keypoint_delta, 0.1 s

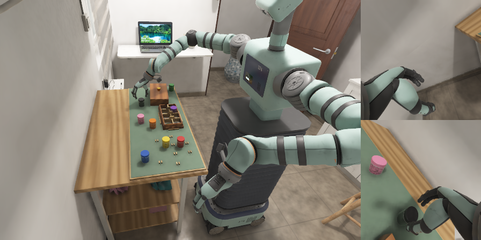R -201 615 1035, 0 100 0, -92 0 -38, 50, tips 13 8 105, 20 71 106, 6 71 106. L 110 549 322, 0 100 0, 79 0 61, 50, tips 12 -8 104, 20 -70 105, 5 -70 105. Base. Camera 695, 4 60 80, 100 -6 0

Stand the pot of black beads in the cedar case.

R500501500505501501497501498t500500500i500500500m500500500 L500500500504500503497500497t500500500i500500500m500499500 B500500500
